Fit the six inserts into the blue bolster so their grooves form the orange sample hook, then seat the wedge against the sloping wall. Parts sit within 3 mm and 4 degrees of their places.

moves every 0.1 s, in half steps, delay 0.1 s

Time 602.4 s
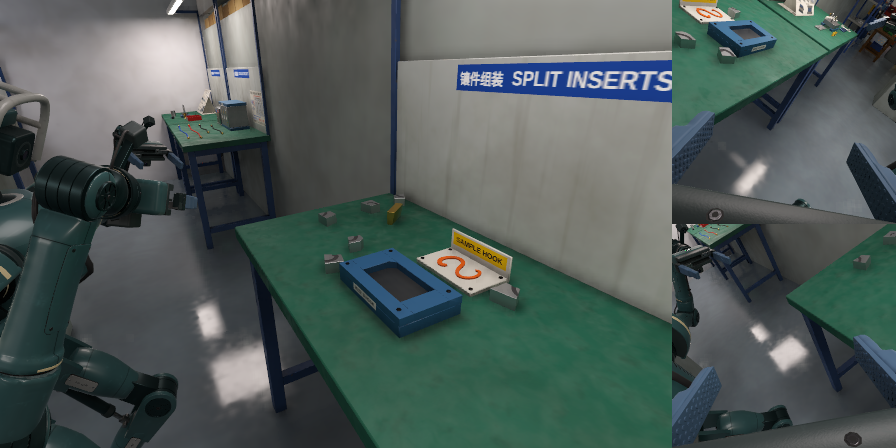C523 R420547401492538592599516502110e398592324 L368562519571532437441476423110e291608554

hold
R500496500 L500496500
R500486500e500486500 L500486500e500486500
R500472500e498470500 L500472500e500472500
R500460500e500460500 L500460500e500460500
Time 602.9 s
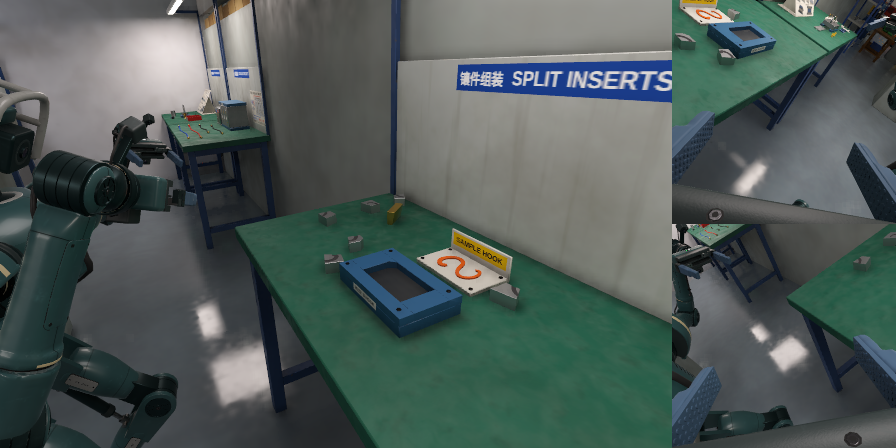C523 R420545401492538592599516502110e398590325 L368560519571532437441476423110e291607555

R500450500e503454503 L500450500e502452502
R500448500e503452503 L500448500e501450504
R500456500e502456500 L500456500e500456502
R500462500e500462500 L500462500e500462500
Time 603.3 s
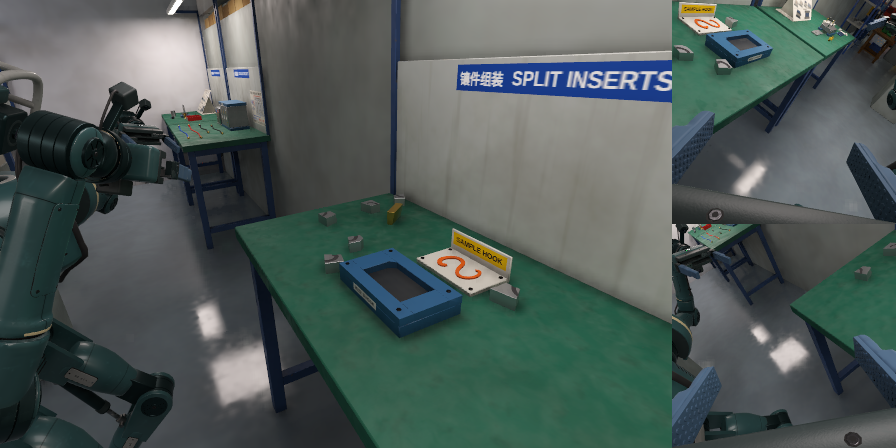C523 R420534401492538592599516502110e398580325 L368549519571532437441476423110e291596555

R500462500e500462500 L500462500e500462500
R500464500e500464500 L500466500e500466498
R500462500e500462500 L500464500e500464498
R500460500e500460500 L500460500e500460500
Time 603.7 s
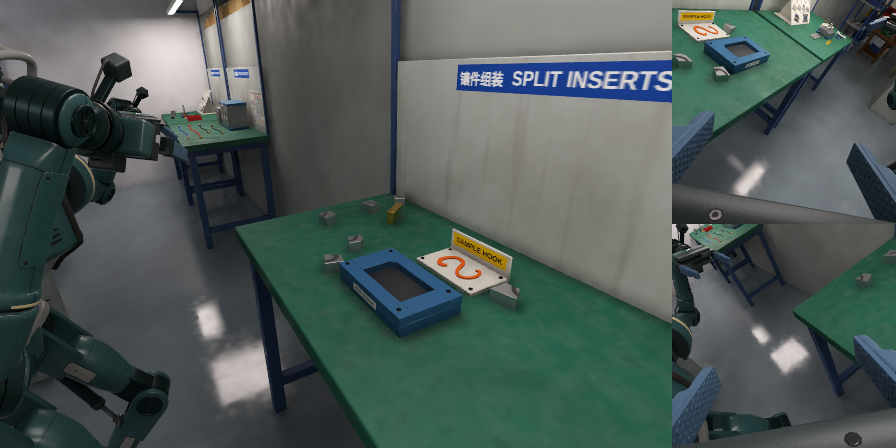C523 R420526401492538592599516502110e398572325 L368541519571532437441476423110e291588555

R500462500e500460500 L500460500e500460500
R500462500e500460500 L500460500e500460500
R500466500e497464497 L500466500e498466498
R500476500e493472494 L500478500e497476493
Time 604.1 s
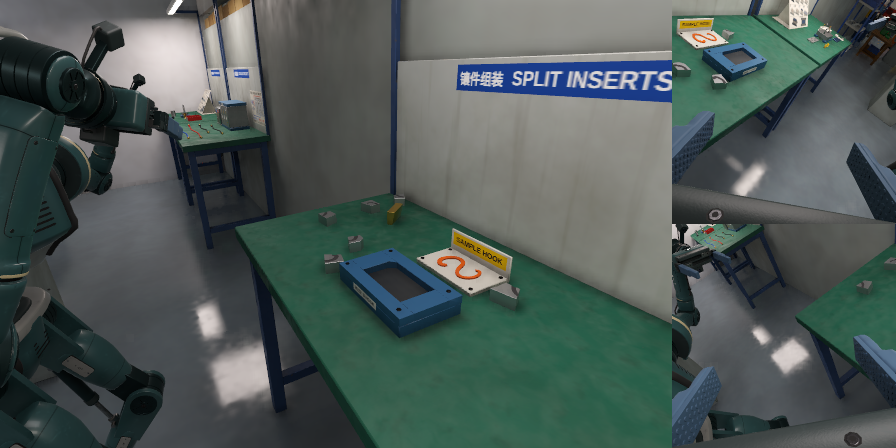C523 R420517401492538592599516502110e398563325 L368532519571532437441476423110e291579555

hold
hold
hold
hold
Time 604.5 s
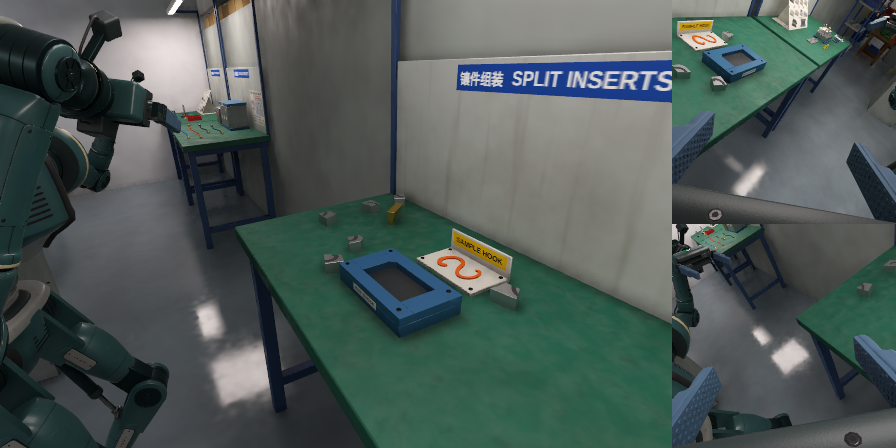C523 R420515401492538592599516502110e397559324 L368530519571532437441476423110e291576554

hold
R523518505492512498500 L515506495487504493500
R551536511480528498500 L537516491475512484500
R570550515470540498500 L556526487464520478500
R581560515461546500500 L570532488456526474500
